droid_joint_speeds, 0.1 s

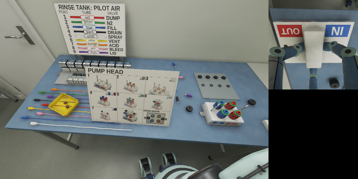R joints 80 47 71 11 61 -132, 91 -611 39, 0 0 -100, 68 73 0, 49, tips 0 -25 146, 23 14 146, -39 22 146. Torso joints 220. Base. Head -10 53. Camera 48 197 610, 59 -10 -80, -17 -98 0

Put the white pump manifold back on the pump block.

[0.02, -0.05, -0.03, -0.01, 0.08, 0.00, 0.76, 0.000, 0.000, 0.000, 0.000, 0.000, 0.000, 0.000, 0.000, 0.000, 0.000, 0.000, 0.000, 0.00, 0.00, 0.00]
